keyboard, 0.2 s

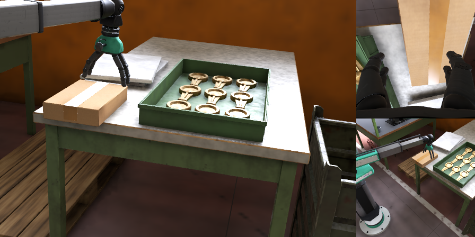R -221 432 1481, -8 100 2, -96 -8 27, 126, tips 18 -74 147, 18 74 147, -18 74 147, -18 -74 147. Camera 565, 3 36 93, 100 -7 0

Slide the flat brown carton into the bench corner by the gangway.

> a13 w17 q2
